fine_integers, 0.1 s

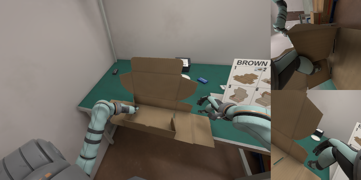R 563 -9 875, 9 42 -90, 93 28 22, 27, tips 13 20 104, 18 59 105, 4 59 105. L 442 300 820, 75 20 -63, -27 96 -2, 0, tips 13 -35 104, 18 -44 106, 6 -43 103. Base. Head 34 35. Camera 165 48 1312, 56 46 -69, 54 -83 -11
56339,-891,87507,-16842,-23639,-6068,2674,1261,1964,10430,1755,5941,10529,361,5855,10500,44181,30036,82012,-3187,22343,1231,0,1257,-3477,10373,1777,-4428,10597,568,-4330,10346,0,0,0,5855,6034

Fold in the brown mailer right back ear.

59451,475,86163,-16922,-23608,-6104,2669,1306,1977,10457,1759,5940,10530,361,5897,10506,44477,29991,81563,-3111,22453,1121,0,1936,-7209,7857,1436,-1504,8800,465,-3213,9615,-3,-3,0,5841,6034
